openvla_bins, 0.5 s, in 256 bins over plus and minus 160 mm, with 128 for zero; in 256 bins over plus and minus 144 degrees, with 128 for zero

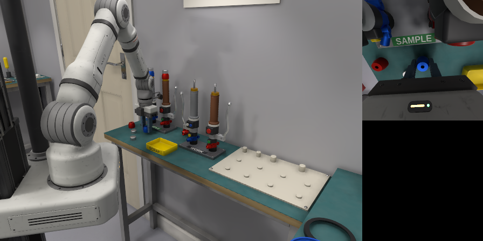R -164 40 1274, 0 94 34, 75 23 -62, 33. Camera 499, 0 -94 -35

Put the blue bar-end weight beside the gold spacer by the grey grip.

156 61 80 128 133 130 53
